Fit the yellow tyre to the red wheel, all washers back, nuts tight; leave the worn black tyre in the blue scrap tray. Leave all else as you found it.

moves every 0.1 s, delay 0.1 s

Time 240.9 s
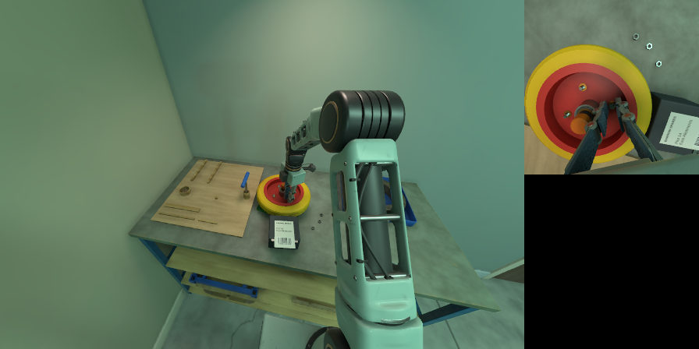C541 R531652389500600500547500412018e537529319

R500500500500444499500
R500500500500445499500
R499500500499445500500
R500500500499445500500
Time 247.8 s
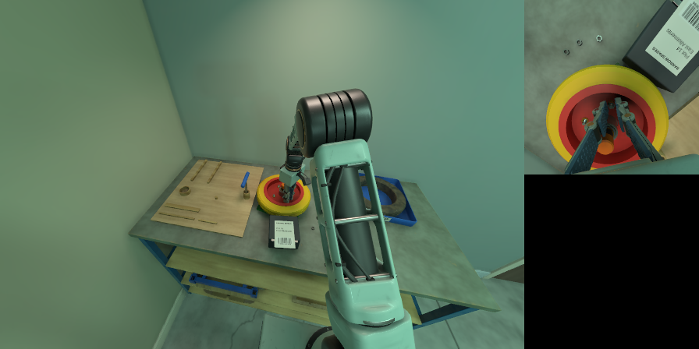C541 R531652389500600501440500420018e527530318

R500500500499444500500
R500500500499445500500
R500500501500445500500
R500500500500444500500
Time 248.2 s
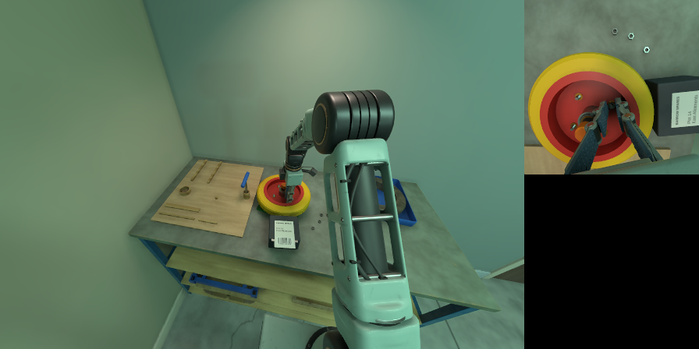C541 R531652389500600500518500402018e534530319

R500500500500445500500
R500500500500444500500e521501501
R500500500500444500500
R501500500500445499500
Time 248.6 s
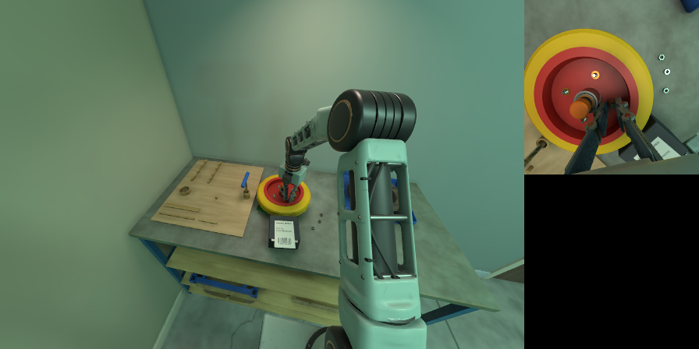C541 R531652389500600500585500448018e542530319

R500500500500445499500
R499500499499444500500
R500500499499444500500
R501500500500445500500
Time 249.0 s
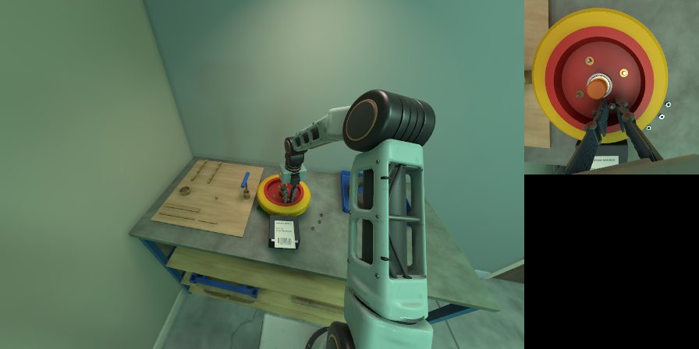C541 R531652389500600500596500528018e550531319

R500500500500444500500
R500500500500445500500
R500500500500445500500e520508502
R500501500500444499500
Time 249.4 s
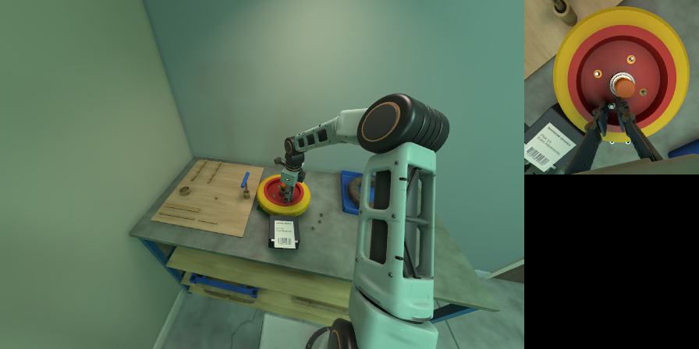C541 R531652389500600500544500590018e557534320

R500500500500445499500
R499500500500444500500
R500500500500444500500
R501501500500445500500
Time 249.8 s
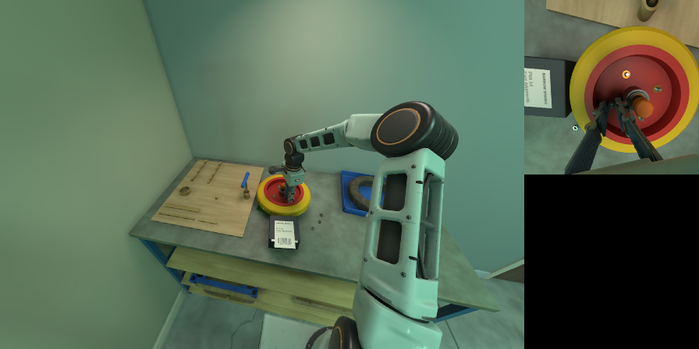C541 R531652389500600500463500593018e565537321

R500500500500445500500e519513502
R500500500500444500500
R500500500500444500500
R500500500500448499500
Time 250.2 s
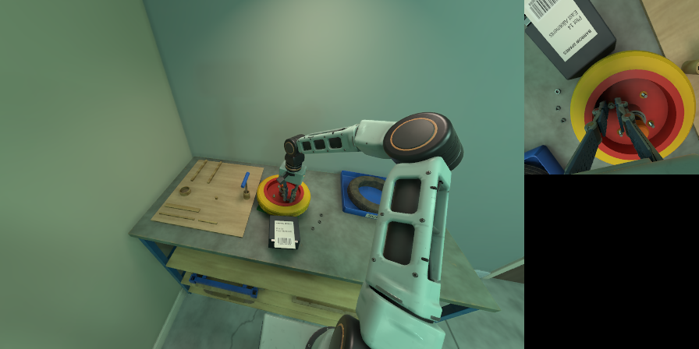C541 R532652389500600500406500535018e572543321

R500500500500468500500
R500500500500488500500
R500500500
hold
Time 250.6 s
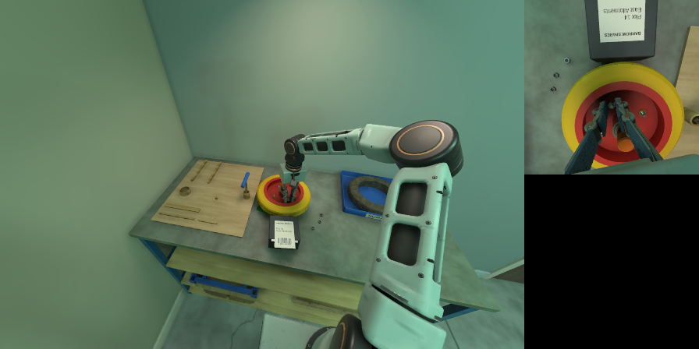C541 R532652389500600500401500485018e576546322

R500500500500501500496
hold
R500500500500506500482
R500500500500525500500
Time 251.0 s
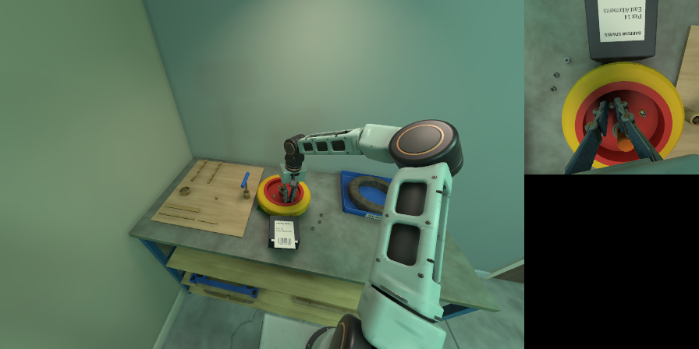C541 R532652389500600500401500486014e576546322

R500500500500544500500
R500500500500554500500e488490498
R500500500500555501500
R500500500500555501500
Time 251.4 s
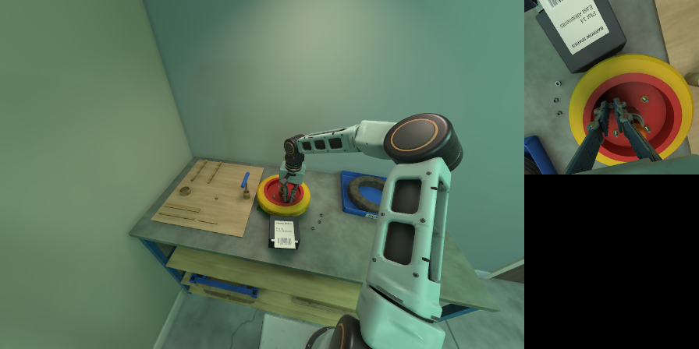C541 R532652389500600500409500541012e572542321

R500500500500555500500
R500500500500556500500
R499501500500556500500
R499501500500555500500
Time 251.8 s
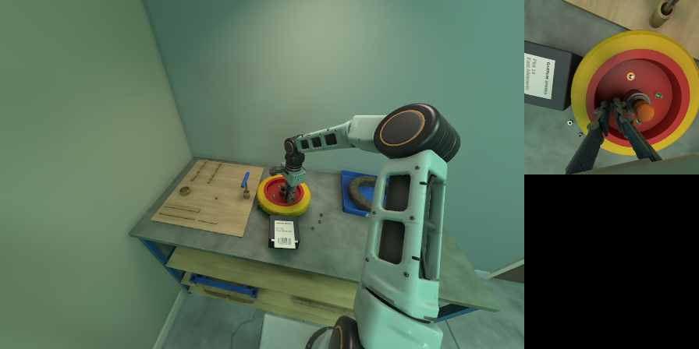C541 R532652389500600500469500595012e565537321

R500501500500556500500
R500501500500556500500
R500501500500555500500
R500501501500556501500e486495499
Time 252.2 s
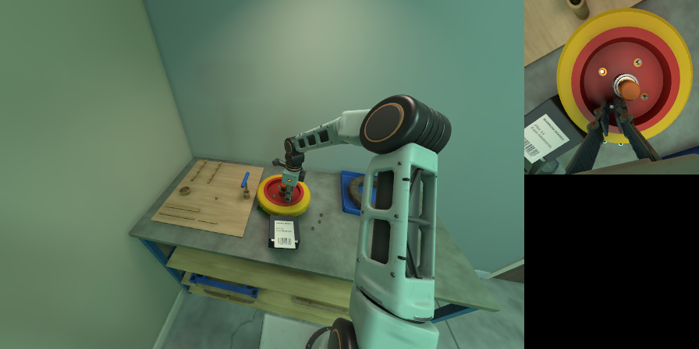C541 R532652389500600500549500587012e556534320

R500501501500556501500
R500501501500555500500
R500501501500555500500
R500501501500556500500
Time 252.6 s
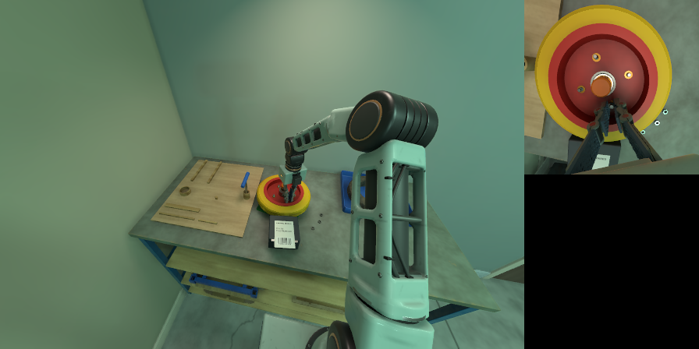C541 R531652389500600500597500522012e549531320

R500501501501555500500
R500501501501556500500
R500501501501555500500
R500501501501555500500e486499499
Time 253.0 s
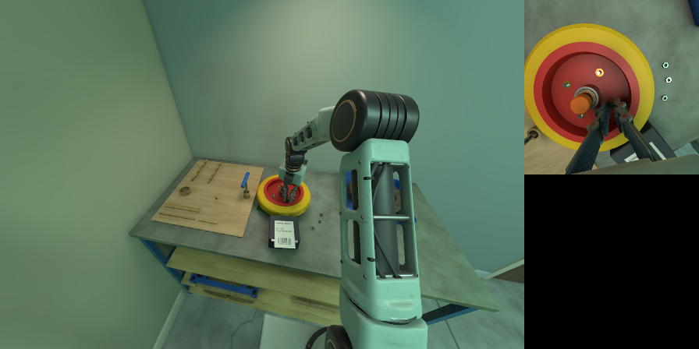C541 R531652389500600500582500443012e541530319

R500501501501555500500
R500501501501555500500
R500501501501556500500
R500501500501556500500
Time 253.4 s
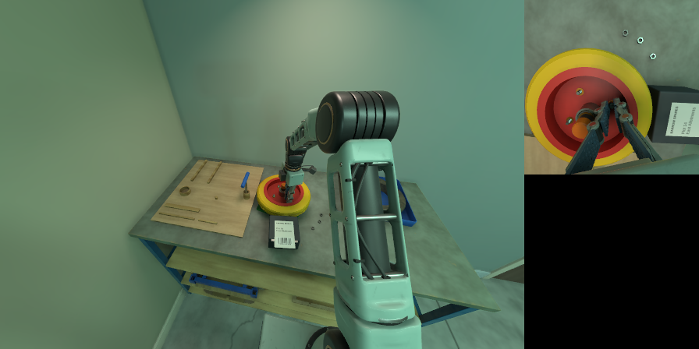C541 R531652389500600500513500401012e534530319

R500501500501555500500
R500501500501555500500
R500501500501555500500
R500501500500555500500
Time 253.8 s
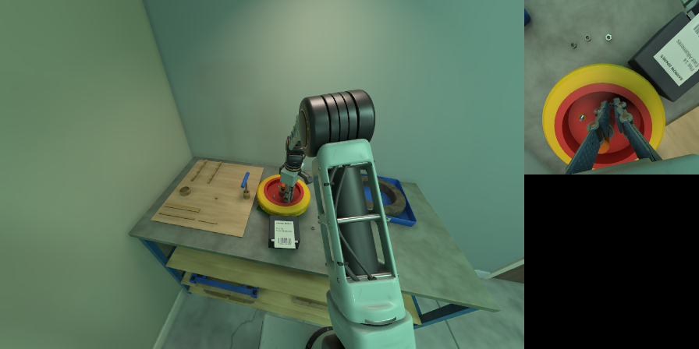C541 R531653389500600500435500424012e527530318

R500501500500552500510
R500501500500532500507
R500501500500512500500
hold
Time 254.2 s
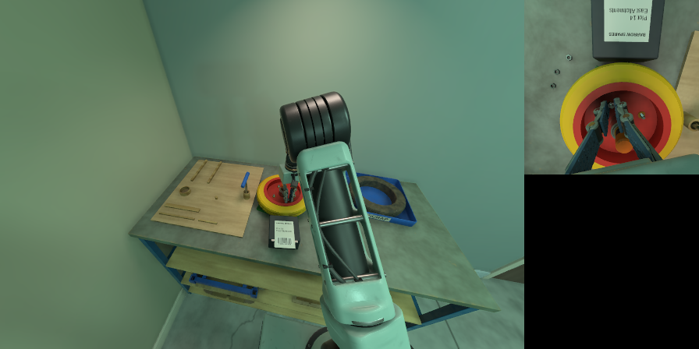C541 R531653389500600500402500482018e520532318

hold
hold
R500486500500490500500
R502474500500480500500
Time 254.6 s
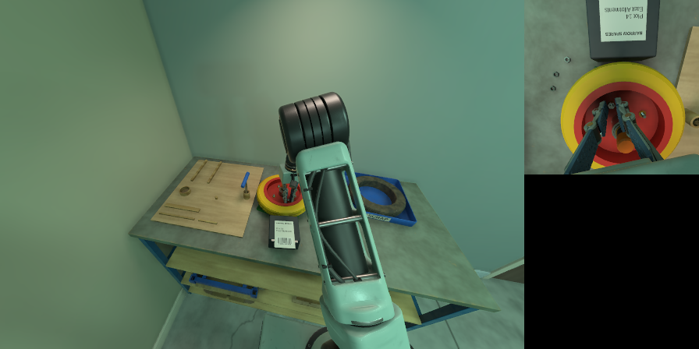C541 R531652389500600500401500483019e520532318

R509471498500467500500
R519479495500456500500
R531489493500450500500
R539496491500450500500
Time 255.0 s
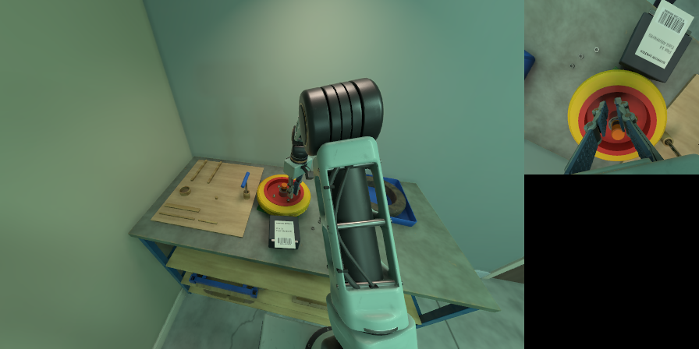C541 R537642388500600501424500435019e526526314

R543499491499449500500
R542501491499449499500e535496496
R539503492500450499500e533498496
R536505492500451500500
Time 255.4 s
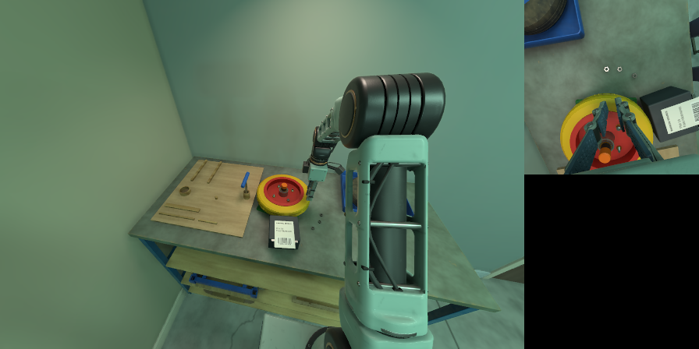C541 R555642383500600500491500400019e540523312

R531511492500451500500
R526517494500450500500
R520523496500449499500
R514527497500451499500
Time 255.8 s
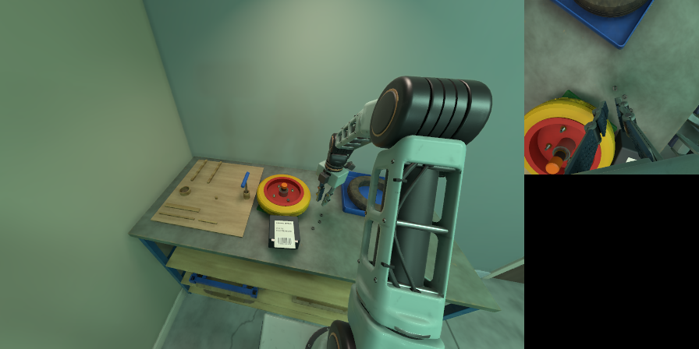C541 R568647381500600501560501420019e552524311

R508530498499454499500
R505529499500461500500
R502519500500476500500
R500507500500490500500
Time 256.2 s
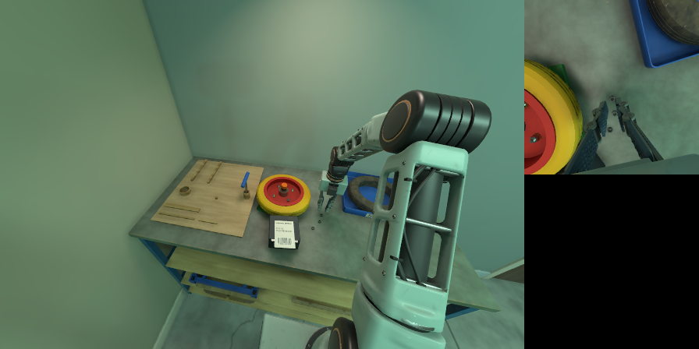C541 R571659380500600500596500471019e561530315

R499501500
hold
hold
hold
hold
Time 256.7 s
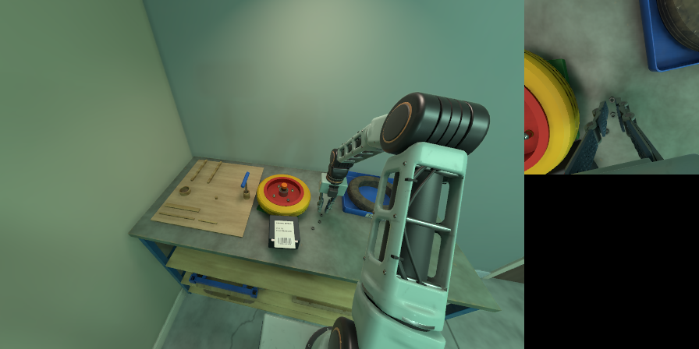C541 R571660380500600500597500475019e562531315

R501510500500501500503
R501520500500502500500
R501521500
R500515500
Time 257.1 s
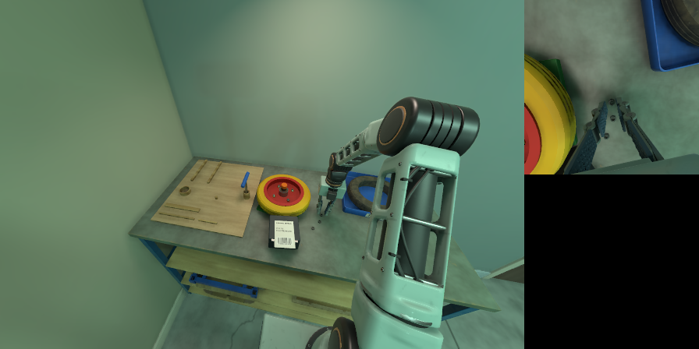C541 R571665380500600500596500473022e563533317

R500508499
hold
R500501500
R500500500500500500490
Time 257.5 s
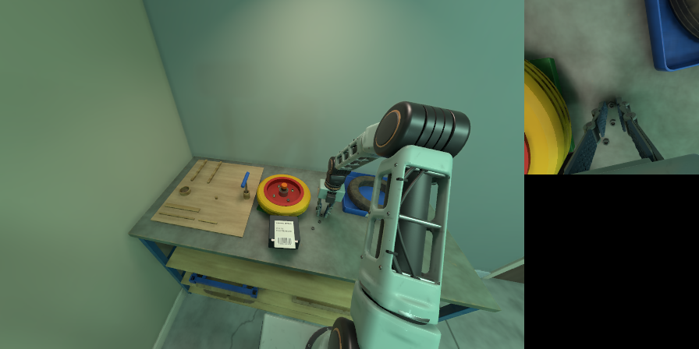C541 R571668380500600500596500473022e563535319

R500500500500500500478
hold
hold
hold
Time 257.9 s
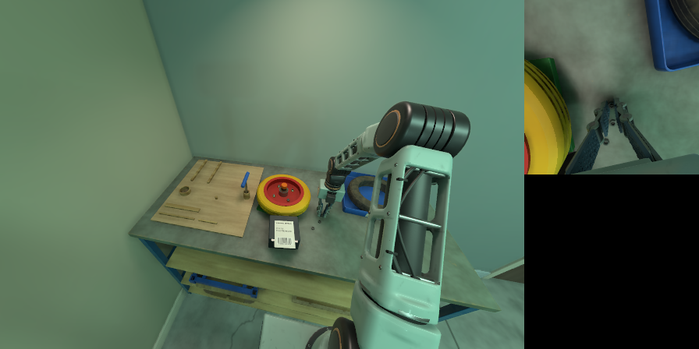C541 R571669380500600500596500473012e563535319

hold
hold
hold
R500486500500491500500
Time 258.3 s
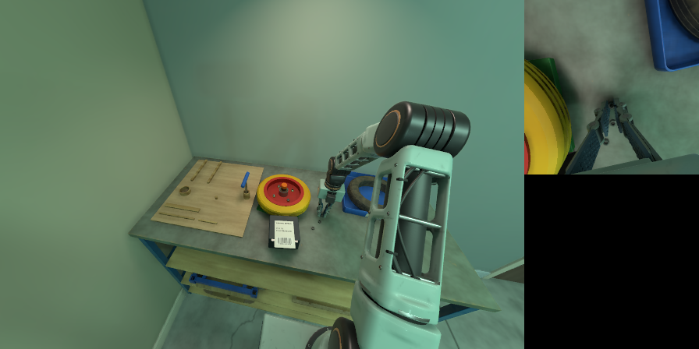C541 R571669380500600500596500473012e563535319

R500470500500480500500
R500458500500466500500
R500455500500455500500
R499454501500449499500
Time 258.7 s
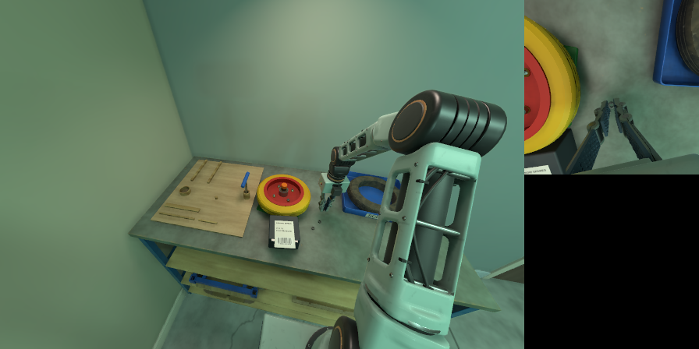C541 R571655380500600501599500511012e565530313

R496457502499449499500
R490464506499449500500
R485471511499449500500
R479479515500449500500
